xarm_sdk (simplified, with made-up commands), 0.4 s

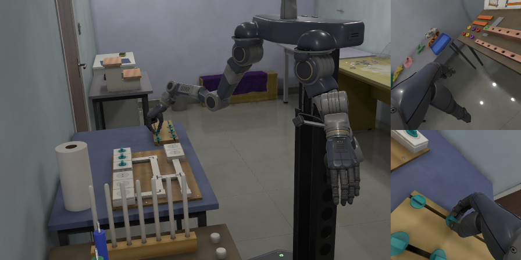R 347 -689 44, 0 0 -100, 96 -27 0, 7, tips 15 37 124, 23 59 125, 6 58 125, -10 40 61, -21 41 55. L 268 538 216, 0 0 -100, -50 -87 0, 96, tips 15 12 123, 21 -106 124, 4 -106 125, -13 -107 122, -28 -104 102. Base. Camera 1021 1361 772, -38 -87 -33, -91 42 -6
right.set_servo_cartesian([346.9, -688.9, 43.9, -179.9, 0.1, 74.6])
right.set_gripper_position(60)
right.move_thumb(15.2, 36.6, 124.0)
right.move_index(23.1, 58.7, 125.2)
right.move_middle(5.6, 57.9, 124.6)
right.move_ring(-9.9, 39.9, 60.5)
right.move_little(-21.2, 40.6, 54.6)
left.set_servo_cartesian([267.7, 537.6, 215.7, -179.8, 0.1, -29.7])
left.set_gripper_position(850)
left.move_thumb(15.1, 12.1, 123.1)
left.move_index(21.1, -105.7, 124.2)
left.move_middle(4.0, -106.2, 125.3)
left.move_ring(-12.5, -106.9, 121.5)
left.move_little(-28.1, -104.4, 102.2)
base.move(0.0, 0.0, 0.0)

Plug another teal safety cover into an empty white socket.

right.set_servo_cartesian([357.1, -674.8, 87.0, -180.0, 0.1, 74.6])
right.set_gripper_position(0)
right.move_thumb(16.2, 51.6, 119.0)
right.move_index(22.1, 51.7, 123.2)
right.move_middle(5.6, 49.9, 121.6)
right.move_ring(-9.9, 41.5, 56.7)
right.move_little(-21.6, 41.6, 51.3)
left.set_servo_cartesian([267.7, 536.8, 216.1, -179.7, 0.2, -29.7])
base.move(0.0, -0.1, 0.0)
